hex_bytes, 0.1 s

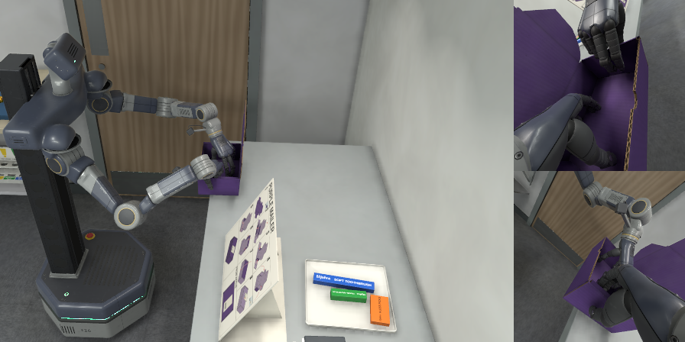R -129 1149 1459, 15 97 18, -2 -18 98, 25, tips 15 26 125, 23 66 125, 7 67 126, -9 37 63, -21 39 59. L -98 1185 1602, 1 100 0, -65 1 76, 86, tips 14 4 124, 23 -96 125, 6 -98 124, -10 -40 65, -21 -39 58. Base. Camera 2001, 2 60 80, 100 -4 0

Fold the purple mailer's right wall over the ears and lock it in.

8027EE812800800800C308008187FD800800800800800800800800800800800800800800800800800800218800800800800800800800800800800800800800800800800800800
